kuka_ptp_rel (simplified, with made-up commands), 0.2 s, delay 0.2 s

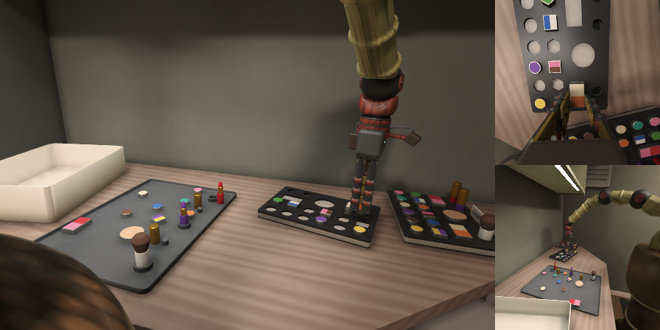R joints 16 63 11 54 0 52 -98, 784 -215 55, 0 0 -100, 99 -14 0, 30. Torso joints 365. Base. Camera 80 -189 350, 89 34 -31, 37 -93 2

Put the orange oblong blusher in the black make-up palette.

PTP_REL {A1 -0.01, A2 0.30, A3 0.11, A4 -0.14, A5 0.00, A6 -0.28, A7 0.01}
GRIP(22.3)
